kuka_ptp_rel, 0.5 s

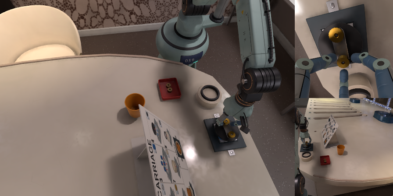R joints 10 34 80 1 60 129, 565 -101 69, 0 0 -100, -77 -64 0, 33, tips 0 -25 147, 21 12 147, -21 12 147. Torso joints 302. Base. Camera 778 -492 723, -51 16 -84, 29 96 1

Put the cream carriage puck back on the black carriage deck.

PTP_REL {A1 0.92, A2 -11.35, A3 14.61, A4 0.17, A5 -3.21, A6 -1.08}
GRIP(115.1)
SET_thumb({thumb_x 0.0, thumb_y -43.3, thumb_z -0.2})
SET_index({index_x 38.0, index_y 21.8, index_z -0.1})
SET_middle({middle_x -38.1, middle_y 22.2, middle_z -0.2})
